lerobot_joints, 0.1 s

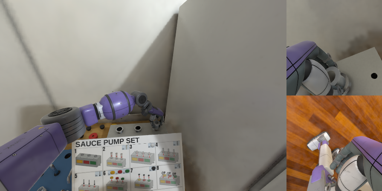R joints -11 29 -45 51 7 21 -151, -29 -214 491, 75 43 -50, -60 12 -79, 30, tips 15 25 124, 21 69 125, 4 69 126, -12 70 122. L joints 101 25 -79 70 88 -55 -19, 619 26 935, 0 0 -100, -52 86 0, 22, tips 15 -28 124, 23 -65 125, 6 -64 125, -10 -43 56. Torso joints 440. Base. Camera 173 18 1354, 88 17 -45, 20 -98 0
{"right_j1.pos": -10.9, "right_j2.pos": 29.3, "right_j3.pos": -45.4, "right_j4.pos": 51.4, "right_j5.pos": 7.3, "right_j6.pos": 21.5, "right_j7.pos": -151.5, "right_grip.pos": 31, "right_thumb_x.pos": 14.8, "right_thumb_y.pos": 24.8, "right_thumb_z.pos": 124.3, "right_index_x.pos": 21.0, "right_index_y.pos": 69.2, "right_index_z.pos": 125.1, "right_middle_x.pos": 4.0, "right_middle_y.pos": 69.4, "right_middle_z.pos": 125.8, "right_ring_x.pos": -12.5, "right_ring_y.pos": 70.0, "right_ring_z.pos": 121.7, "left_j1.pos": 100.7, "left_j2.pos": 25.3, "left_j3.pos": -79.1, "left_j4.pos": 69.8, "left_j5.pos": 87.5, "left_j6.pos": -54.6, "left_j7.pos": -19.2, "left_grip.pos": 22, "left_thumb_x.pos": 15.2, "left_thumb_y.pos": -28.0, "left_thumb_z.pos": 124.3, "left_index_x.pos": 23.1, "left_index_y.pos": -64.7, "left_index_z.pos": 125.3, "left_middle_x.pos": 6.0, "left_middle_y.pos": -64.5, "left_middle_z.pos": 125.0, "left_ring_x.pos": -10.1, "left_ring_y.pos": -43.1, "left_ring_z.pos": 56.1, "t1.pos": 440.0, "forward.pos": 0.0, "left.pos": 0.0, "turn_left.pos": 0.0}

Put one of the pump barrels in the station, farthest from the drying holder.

{"right_j1.pos": -10.9, "right_j2.pos": 29.3, "right_j3.pos": -45.4, "right_j4.pos": 51.4, "right_j5.pos": 7.3, "right_j6.pos": 21.5, "right_j7.pos": -151.5, "right_grip.pos": 31, "right_thumb_x.pos": 14.6, "right_thumb_y.pos": 24.5, "right_thumb_z.pos": 124.3, "right_index_x.pos": 21.0, "right_index_y.pos": 69.1, "right_index_z.pos": 124.8, "right_middle_x.pos": 4.0, "right_middle_y.pos": 69.4, "right_middle_z.pos": 125.8, "right_ring_x.pos": -12.5, "right_ring_y.pos": 70.3, "right_ring_z.pos": 121.8, "left_j1.pos": 100.7, "left_j2.pos": 25.2, "left_j3.pos": -79.1, "left_j4.pos": 69.8, "left_j5.pos": 87.5, "left_j6.pos": -54.7, "left_j7.pos": -19.2, "left_grip.pos": 8, "left_thumb_x.pos": 15.2, "left_thumb_y.pos": -33.0, "left_thumb_z.pos": 122.8, "left_index_x.pos": 22.6, "left_index_y.pos": -60.7, "left_index_z.pos": 124.3, "left_middle_x.pos": 6.0, "left_middle_y.pos": -61.5, "left_middle_z.pos": 124.0, "left_ring_x.pos": -10.1, "left_ring_y.pos": -43.2, "left_ring_z.pos": 56.1, "t1.pos": 440.0, "forward.pos": -0.2, "left.pos": 0.1, "turn_left.pos": 0.0}
